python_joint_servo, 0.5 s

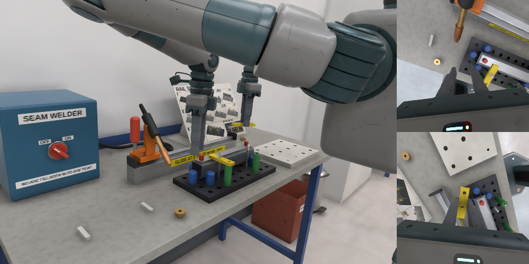R joints 95 45 -98 115 -89 84 12, 547 -214 164, 1 0 -100, -85 53 0, 23. L joints 109 36 -116 130 92 -69 120, 453 154 157, 0 0 -100, 49 -87 0, 38. Torso joints 770. Base. Camera -98 726 444, 67 -69 -28, -71 -71 6
right.servo_j([1.654, 0.781, -1.710, 2.011, -1.560, 1.467, 0.214])
right.gripper.move(0.023)
left.servo_j([1.895, 0.632, -2.028, 2.277, 1.605, -1.209, 2.092])
left.gripper.move(0.038)
torso.move(0.770)
base.move(0.000, 0.000, 0.000)

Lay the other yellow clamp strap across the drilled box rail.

right.servo_j([1.669, 0.729, -1.700, 2.143, -1.551, 1.470, 0.815])
right.gripper.move(0.000)
left.servo_j([1.898, 0.633, -2.026, 2.278, 1.610, -1.211, 2.091])
torso.move(0.768)
